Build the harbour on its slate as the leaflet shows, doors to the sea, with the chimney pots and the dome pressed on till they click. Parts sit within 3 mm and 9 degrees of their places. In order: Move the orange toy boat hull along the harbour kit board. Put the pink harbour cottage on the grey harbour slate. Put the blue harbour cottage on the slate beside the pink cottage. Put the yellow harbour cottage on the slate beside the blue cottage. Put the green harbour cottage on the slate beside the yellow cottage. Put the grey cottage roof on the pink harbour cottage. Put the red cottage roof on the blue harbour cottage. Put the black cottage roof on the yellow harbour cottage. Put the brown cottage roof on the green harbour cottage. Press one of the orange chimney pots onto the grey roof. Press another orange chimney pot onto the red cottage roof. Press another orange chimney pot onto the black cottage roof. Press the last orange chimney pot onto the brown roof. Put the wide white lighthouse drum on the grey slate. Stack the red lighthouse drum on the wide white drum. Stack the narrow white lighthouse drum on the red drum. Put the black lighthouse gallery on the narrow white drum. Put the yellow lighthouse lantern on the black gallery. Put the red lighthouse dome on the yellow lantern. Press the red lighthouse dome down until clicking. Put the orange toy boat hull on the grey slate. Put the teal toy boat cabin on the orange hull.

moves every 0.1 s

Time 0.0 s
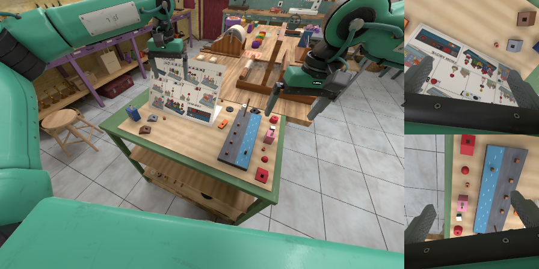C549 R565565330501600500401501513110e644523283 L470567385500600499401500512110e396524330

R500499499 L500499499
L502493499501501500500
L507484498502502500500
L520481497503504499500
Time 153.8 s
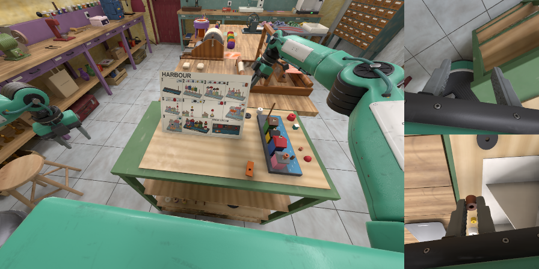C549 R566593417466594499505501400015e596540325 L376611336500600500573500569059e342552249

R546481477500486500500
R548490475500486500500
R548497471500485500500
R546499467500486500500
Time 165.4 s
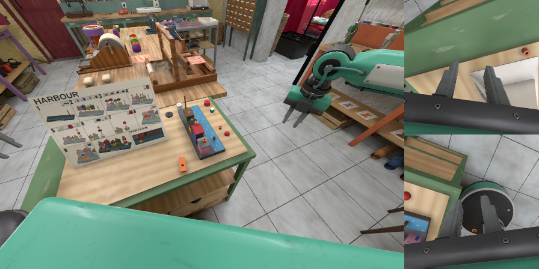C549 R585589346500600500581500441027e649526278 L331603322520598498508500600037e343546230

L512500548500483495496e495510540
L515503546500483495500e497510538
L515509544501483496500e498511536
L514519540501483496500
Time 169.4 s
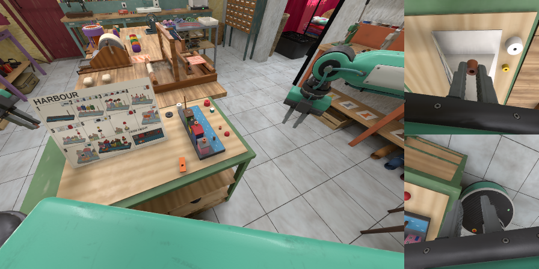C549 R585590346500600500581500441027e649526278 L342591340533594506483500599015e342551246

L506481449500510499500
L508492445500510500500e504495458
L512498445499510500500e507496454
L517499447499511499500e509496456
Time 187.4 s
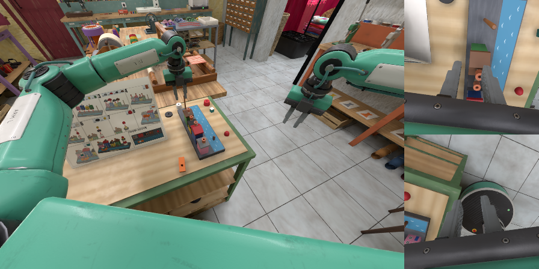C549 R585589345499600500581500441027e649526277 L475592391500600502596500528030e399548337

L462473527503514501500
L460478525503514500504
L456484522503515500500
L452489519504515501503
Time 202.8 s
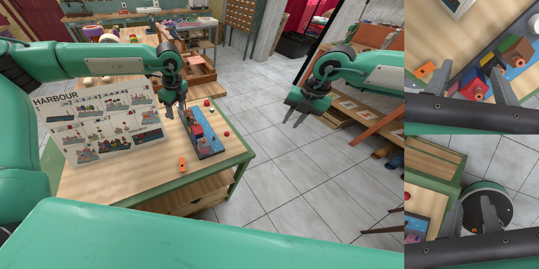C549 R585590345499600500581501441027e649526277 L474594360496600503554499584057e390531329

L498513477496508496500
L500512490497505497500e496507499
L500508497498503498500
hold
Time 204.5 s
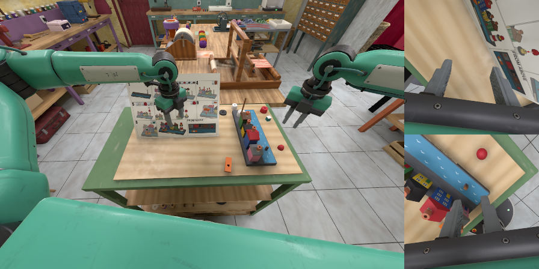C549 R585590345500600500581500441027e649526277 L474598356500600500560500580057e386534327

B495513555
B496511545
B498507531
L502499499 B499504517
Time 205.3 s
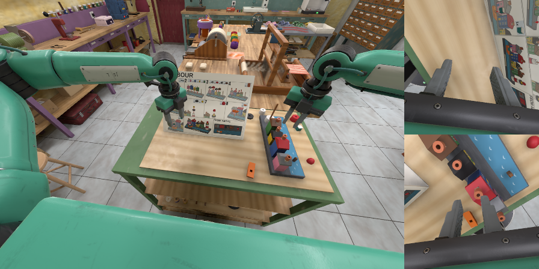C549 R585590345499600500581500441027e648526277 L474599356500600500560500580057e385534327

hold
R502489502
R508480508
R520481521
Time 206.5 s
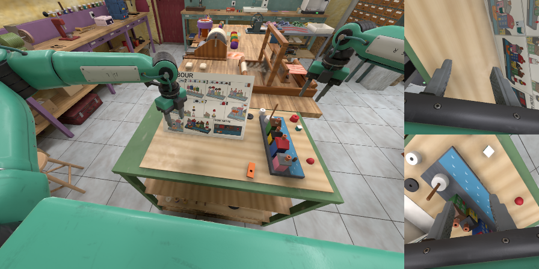C549 R617584380500600499581500441051e641528289 L474599356500600500560500580057e386534327

R533522535501499499507
R529531531
R524539526
R517546519
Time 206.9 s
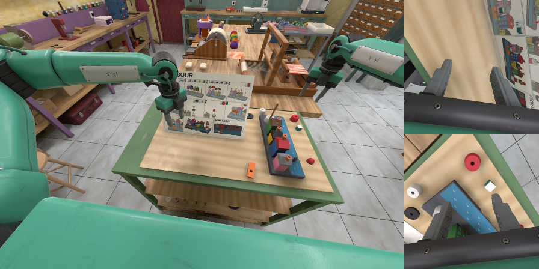C549 R630597394500600499582500442058e634536300 L474599356500600500560500580057e386534327

R512549513
R508549508
R504545504
R502534501
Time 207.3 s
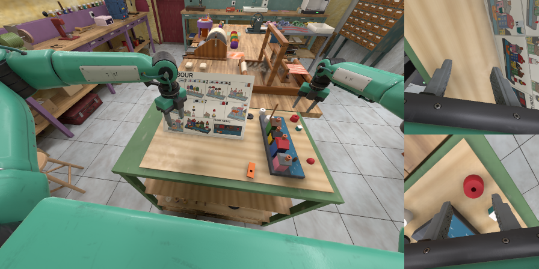C549 R634618398500600499582500442058e631547305 L474598356500600500560500580057e386534327

R500522499
R499510499
hold
hold
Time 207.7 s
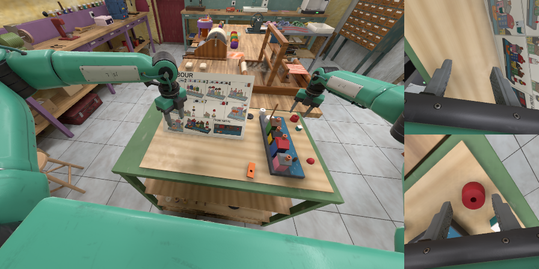C549 R634625398500600500582500442058e630551306 L474598356500600500560500580057e386534327

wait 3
R498498498
hold
hold
R499499499
hold
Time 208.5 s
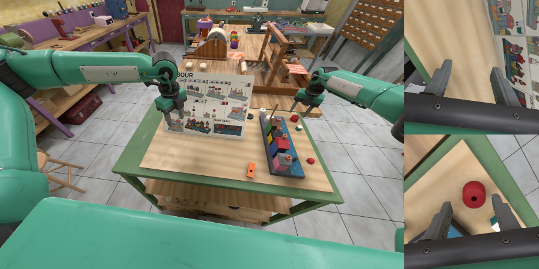C549 R634624398500600500582500442058e630551306 L474598356500600500560500580057e386534327

R499500499
R500504497
R501510496
R501513496501500500500
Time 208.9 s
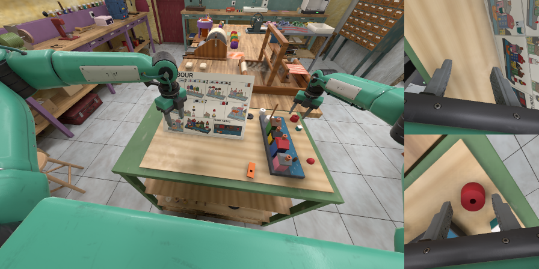C549 R634628398500600500582500442058e631552306 L474598356500600500560500580057e386534327

R500512497
R500507499
R500504499500500500460
R499502499500500500460
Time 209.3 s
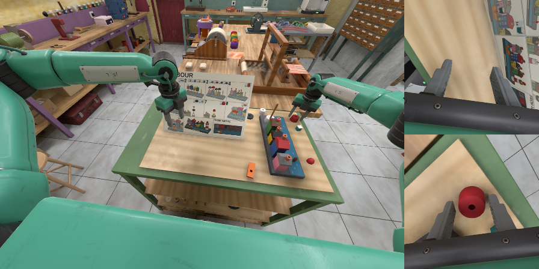C549 R634631398500600500582500442039e631554306 L474598356500600500560500580057e386534327

R499500498500500500460
R499500498500500500464
hold
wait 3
R500488499
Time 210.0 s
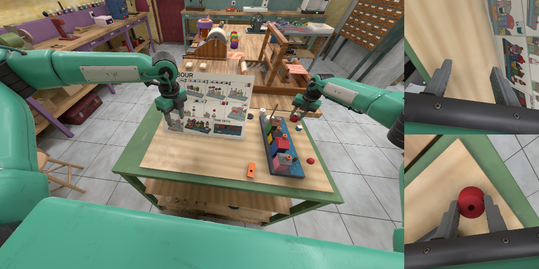C549 R634631398500600501582500442035e631554306 L474599356500600500560500580057e386534327

R500475499
R498460498e499480500
R497451498e498475499
R494447498500501500500
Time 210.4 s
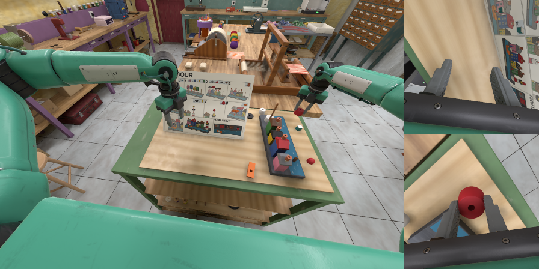C549 R634619397500600501582500442035e632545304 L474598356500600500560500580057e385534327

R491448497
R486450496
R481452495
R472457493499501500500
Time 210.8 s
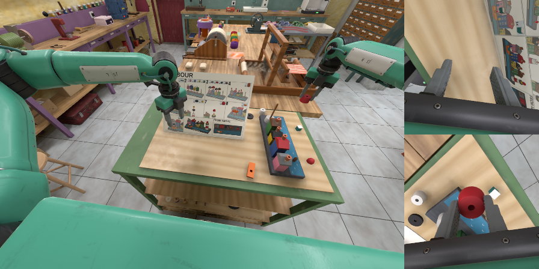C549 R628595396500600501581500441035e632535302 L474598356500600500560500580057e386534327

R463465492
R455478491
R451490489500501501500
R451498489
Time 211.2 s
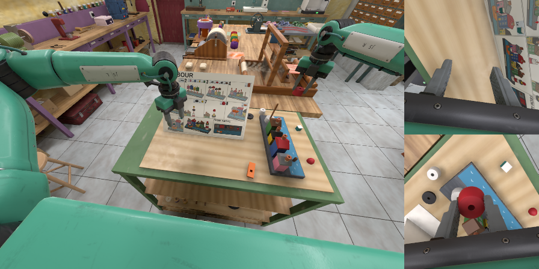C549 R610585393500600501580500440035e631529301 L474598356500600500560500580057e386534327

R456502490e491493507
R466506492e491496508
R477509494e495503506
R488511496
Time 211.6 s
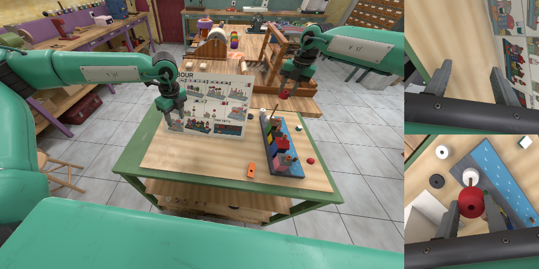C549 R595587390500600501580500440035e630527302 L474599356500600500560500580057e386534327

R496509498500501500500
R499507499
R499505499500500500500
hold
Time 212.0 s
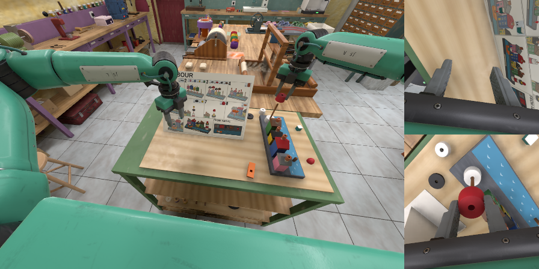C549 R594591390500600500580500439035e629528302 L474598356500600500560500580057e386534327

hold
hold
R501505498500500499500
R501511498501500498500
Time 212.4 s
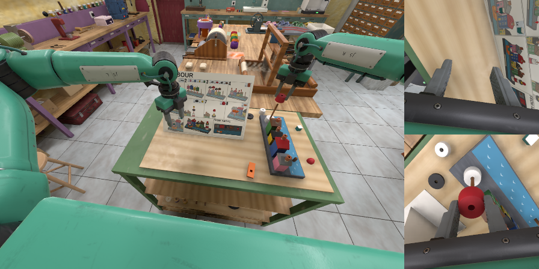C549 R594592390500600500580500439035e629529303 L474598356500600500560500580057e386534327

R500511498
R500507499
R500506499
R500505499
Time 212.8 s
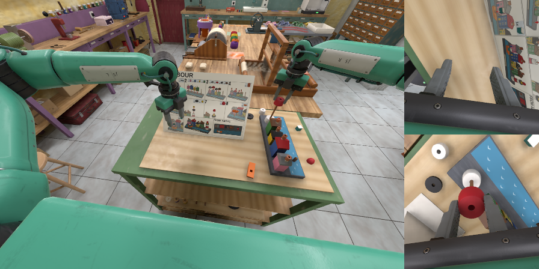C549 R594596390501600501580500440035e630530303 L474598356500600500560500580057e386534327

hold
hold
hold
R500509499
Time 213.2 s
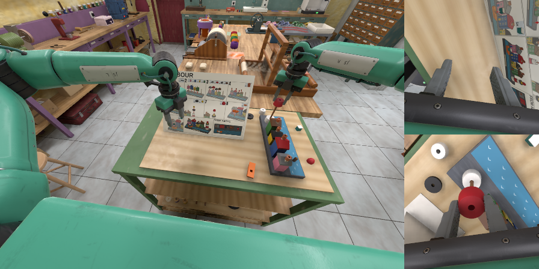C549 R594597390501600501580500440035e630531303 L474598356500600500560500580057e386534327

R500519499
R500527499
R500529499
R500529499
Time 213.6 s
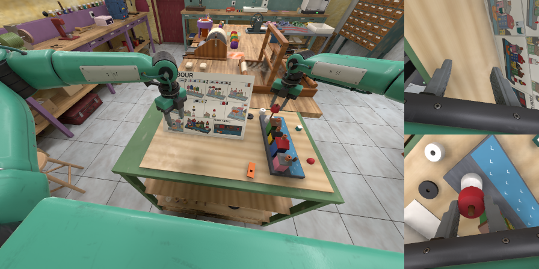C549 R594608390501600501580500440035e630536304 L474598356500600500560500580057e386534327

R500526499
R501520499
R501513499
R500507499
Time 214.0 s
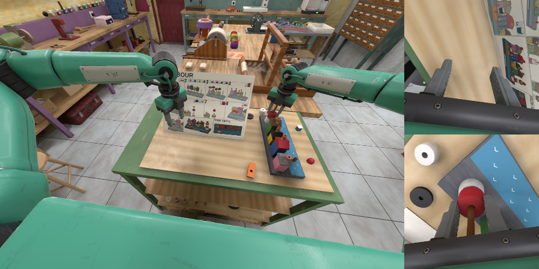C549 R594617389501600501580500440035e630540305 L474598356500600500560500580057e386534327

R500504499500500500517
hold
R500499499
hold
hold
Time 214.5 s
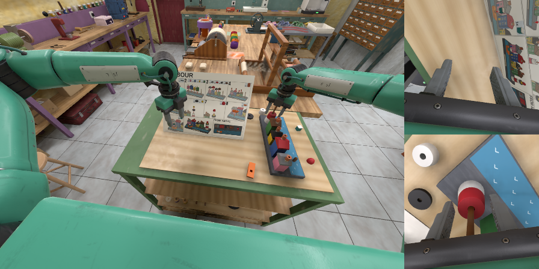C549 R594619390501600501580500440052e630541305 L474598356500600500560500580057e386534327

hold
R500488499e497493501
R500475501
R498463509
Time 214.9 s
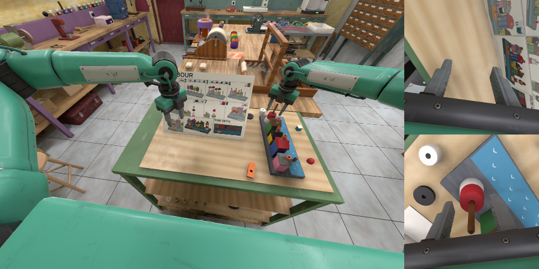C549 R594612390501600501580500440052e630538305 L474598356500600500560500580057e386534327

R498460518500499500500
R498471533
R497492543500499500500
R496517541500499500500
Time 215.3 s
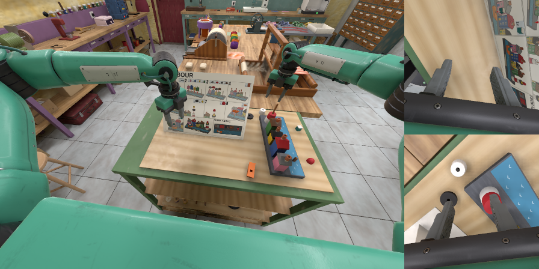C549 R593603406501600501581500441052e619537313 L474599356500600500560500580057e386534327

R498534531500499500500
R499543517500499500500
R500542507
R501533502501499500500
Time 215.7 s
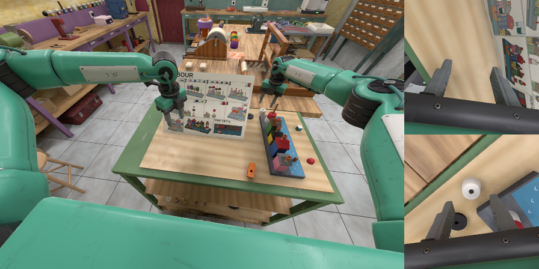C549 R592621412500600499581499442052e607549321 L474598356500600500560500580057e386534327

R501521500
R500510499
hold
hold
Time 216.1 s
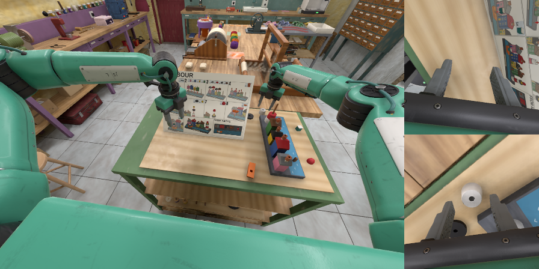C549 R593625413500600500582500442052e607552321 L474598356500600500560500580057e386534327

R500506498
R499513498
R499516498
R500514498
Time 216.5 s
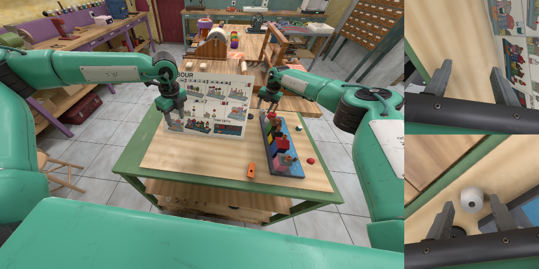C549 R592630413500600500582500442052e606555322 L474598356500600500560500580057e386534327

R500510498
R500506499500500500460
R500503499500500500460
R500501498500500500463
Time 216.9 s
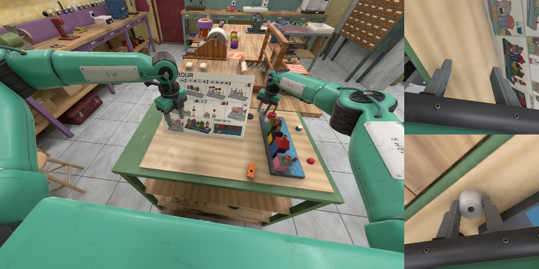C549 R592633413500600500582500442032e605557322 L474598356500600500560500580057e386534327

hold
hold
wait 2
R500488498
R501474498
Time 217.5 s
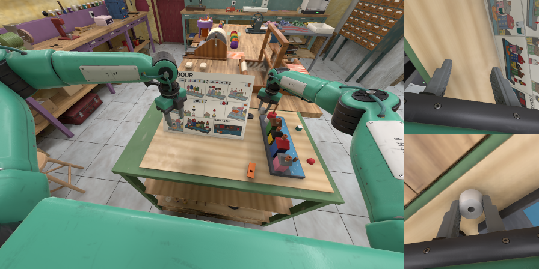C549 R592630413500600500582500442032e606556322 L474599356500600500560500580057e386534327

R501458497
R500448495500501501500
R500443493e503469496
R501444491500501500500
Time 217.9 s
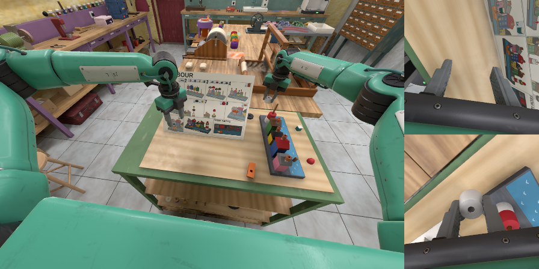C549 R593608411500600500581500441032e609544319 L474598356500600500560500580057e386534327

R500445486500501500500
R501450479499502500500
R502464467
R502479458
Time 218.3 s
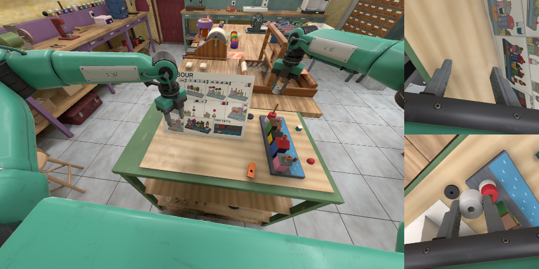C549 R593590400500600501580500440032e618531312 L474599356500600500560500580057e386534327

R503493459
R502503468499501501500
R501509481
R500510491
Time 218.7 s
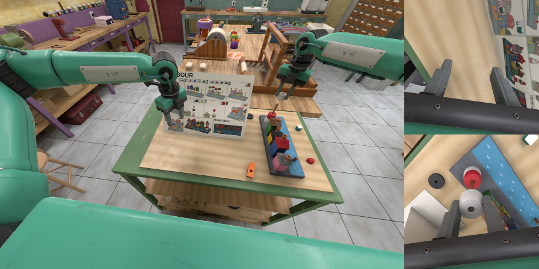C549 R594591390500600500579500439032e629529303 L474598356500600500560500580057e386534327

R499508496
R499505498
hold
hold
hold
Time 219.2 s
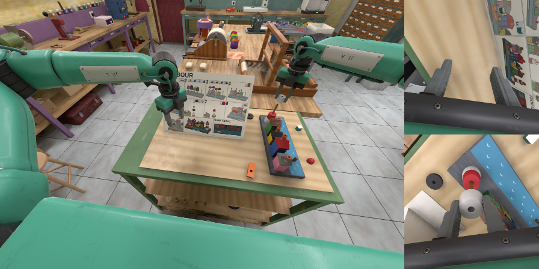C549 R594594389500600500579500439032e630530302 L474598356500600500560500580057e386534327

R500505500
R499511500501500499500
R499511499
R500507499
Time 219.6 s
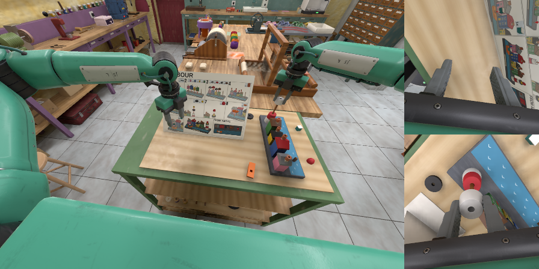C549 R594597389500600500579500439032e630531303 L474599356500600500560500580057e386534327

R500505499
R500504499
hold
hold
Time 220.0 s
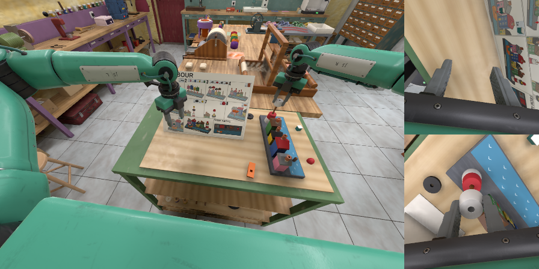C549 R594599389500600500579500439032e630532303 L474598356500600500560500580057e386534327

hold
R500509499
R500519499
R500525500
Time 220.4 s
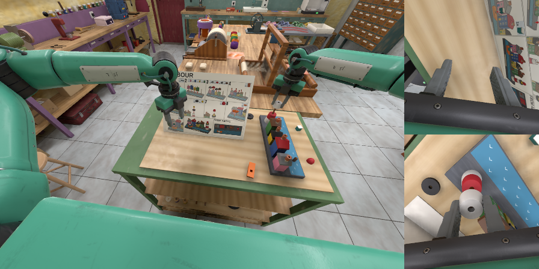C549 R594604389500600500579500439032e630534304 L474598356500600500560500580057e386534327

R500524500
R501520499
R501514499e497505504
R500507499
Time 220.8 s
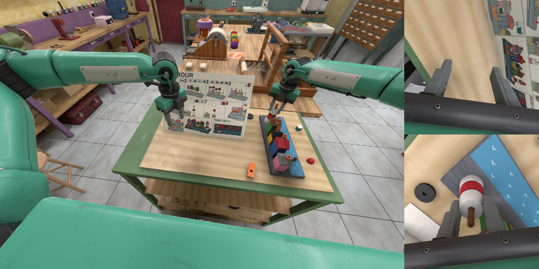C549 R594612389500600501579500439032e630538305 L474598356500600500560500580057e386534327

R500504499500500500515
hold
hold
hold
hold
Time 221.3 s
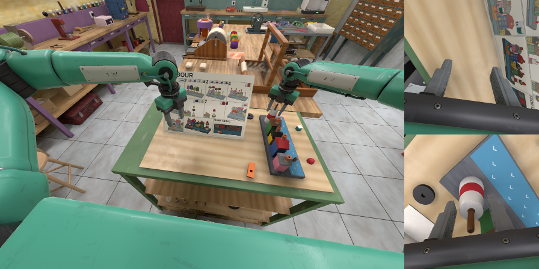C549 R594614389500600500579500439047e630538305 L474598356500600500560500580057e386534327

hold
hold
R500488499500499500500
R500476499500497500500
R500471499501492499500
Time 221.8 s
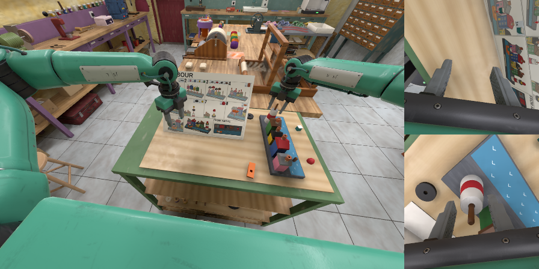C549 R594609389500600500581500441047e630536304 L474598356500600500560500580057e386534327

R499472499502486499500
R499472500503482499500
R499470501503481498500
R498470501503481498500
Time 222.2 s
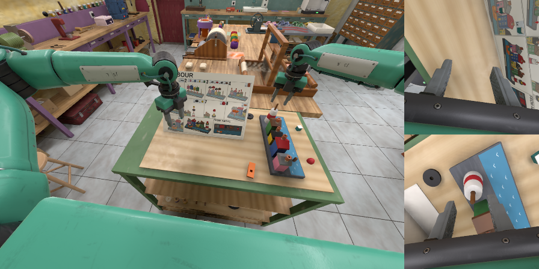C549 R594597390502600504593500462047e631531302 L474598356500600500560500580057e386534327

R497471502503482499500
R496471503503482500500
R495471504503482500503
R492472505503482499500e493490502
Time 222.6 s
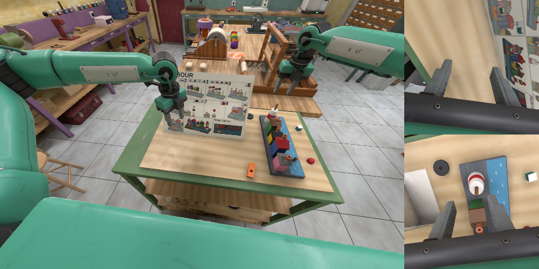C549 R592586391501600508599500486047e631528301 L474598356500600500560500580057e386534327

R489474506503481499500e490490505
R485477509504481500500
R482482512504482501504
R480491514503482501500
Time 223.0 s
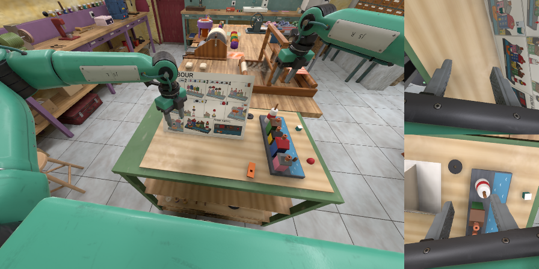C549 R586575396497599514598500518054e627524303 L474598356500600500560500580057e386534327

R479502515503482501500
R481512513503482501500
R485519510503482501504
R489523506503482501500
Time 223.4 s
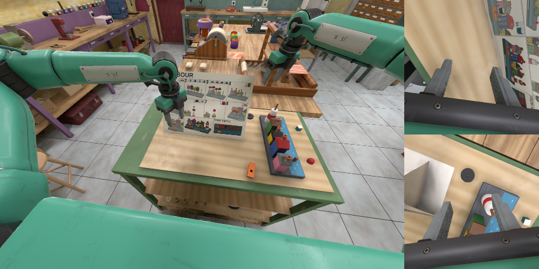C549 R578579402492598516590500544058e622528308 L474598356500600500560500580057e386534327

R491525504504482502500
R493526503503482502500
R494527502503482502504
R494526502503482502500
